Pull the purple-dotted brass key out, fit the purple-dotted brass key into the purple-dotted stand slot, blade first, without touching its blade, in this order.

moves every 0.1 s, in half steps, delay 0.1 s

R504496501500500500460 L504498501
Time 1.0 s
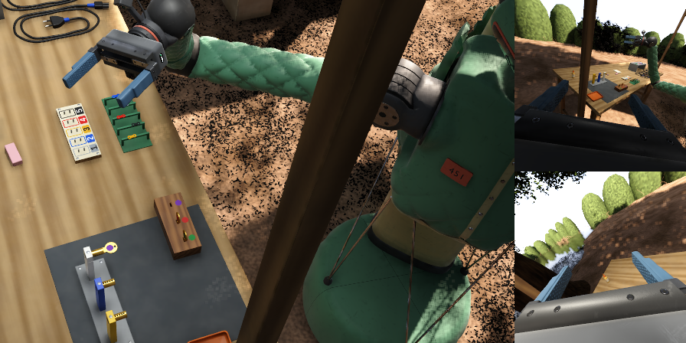C553 R463717441449507415419529551110e498812565 L619744334406507534534506594110e760826340

R508506493502502498460
R516522483504504499460
R528552467513510495460
R539586453525516489473
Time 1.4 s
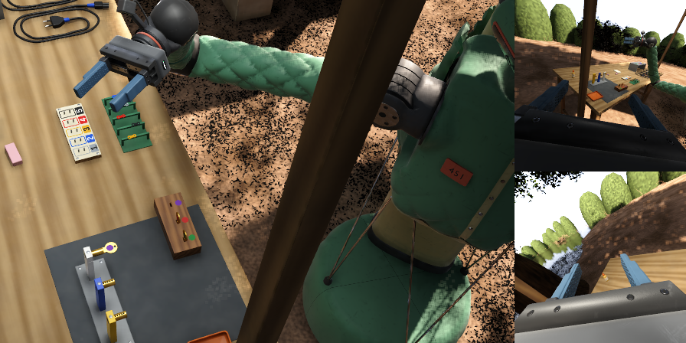C553 R464721438447510416421529554061e498811565 L619745334406507534534506594110e760826340

R542608450532522486500
R541622452534524485500
R540632457536526485500
R536634465536526485500
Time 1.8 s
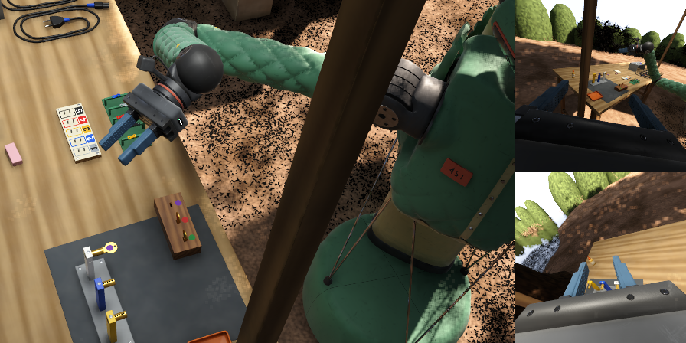C553 R471742429438530428431524569044e496802567 L619745334406507534534506594110e760826340

R531628472534524485500
R524622476532522484500
R518606481529518488500
R513592486525516489500
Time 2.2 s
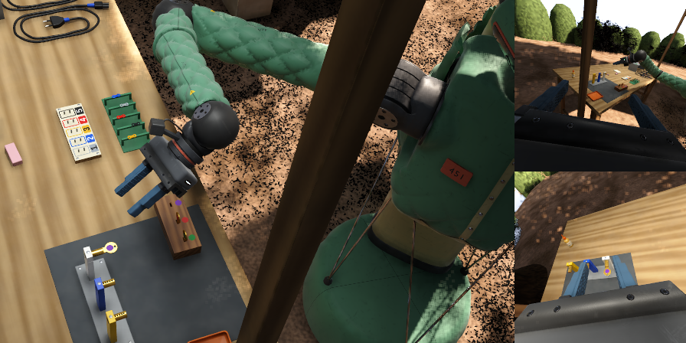C553 R477772422431554452449510585044e492785565 L619745334406507534534506594110e760825340

R508574491521514490500 L502496502
R505558495514510493500
R503540497509506496500
R502526498
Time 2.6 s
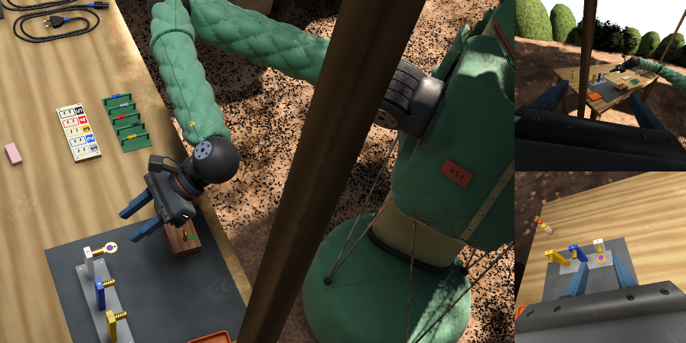C553 R478786420430563465456502590044e490769561 L619744334406507534534506594110e759825340

R502510498
L504498501
hold
hold
hold
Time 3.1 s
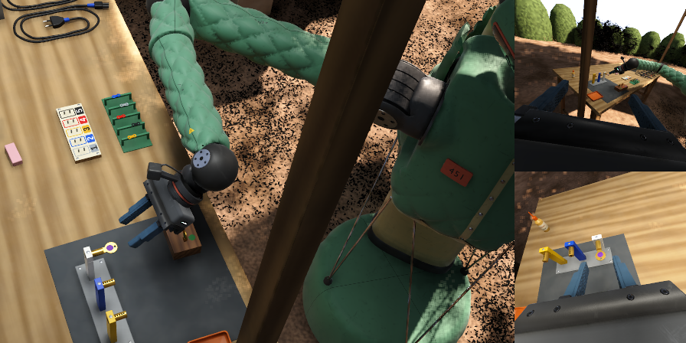C553 R478791419431564467457500590044e489767560 L619745334406507534534506594110e760825340

hold
R503496503
R505492503
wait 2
R502496502
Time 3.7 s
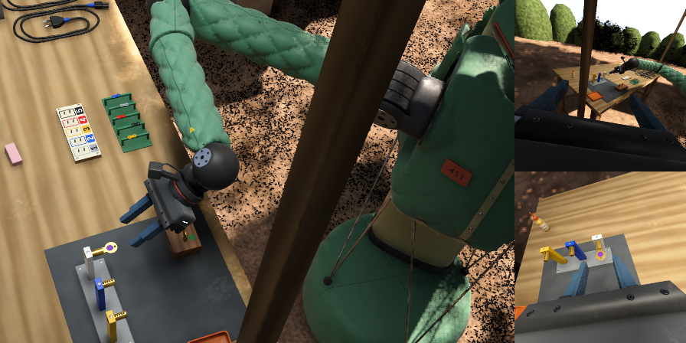C553 R479790419431564467457500590044e489767560 L619745334406507534534506594110e760825340

hold
R502496502500500500494
R496504499
R489514494
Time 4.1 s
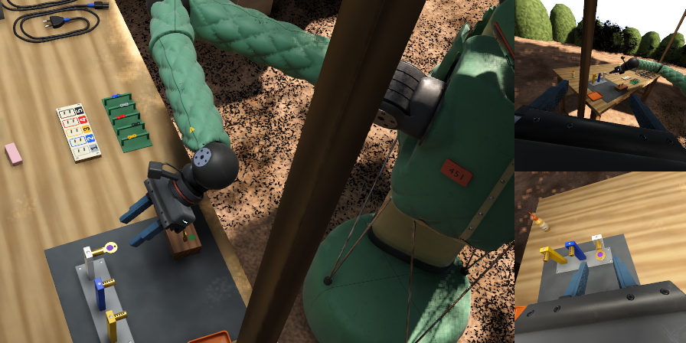C553 R479790419431564467457500590044e489767560 L619745334406507534534506594110e760825340

R480526489502500500500
R472534486
R472532486500498500500
R476524489e497484487
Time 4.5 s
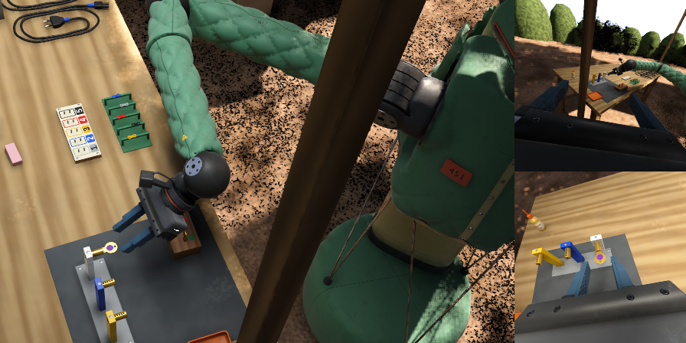C553 R474796417431564468457499590038e489765559 L619745334406507534534506594110e760825340

R483516492e496484489
R489508496500500500500e497478487
Re497480485
hold
